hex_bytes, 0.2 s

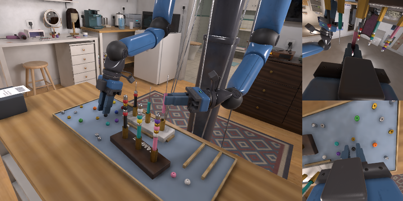R -156 358 614, -20 95 -22, -73 0 68, 22. L 72 256 528, -99 0 -16, 16 0 -99, 10. Base. Camera 404, 3 45 89, 100 -7 0

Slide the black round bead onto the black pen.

800800800800800800C3780D8078029488197EDEB3800800800
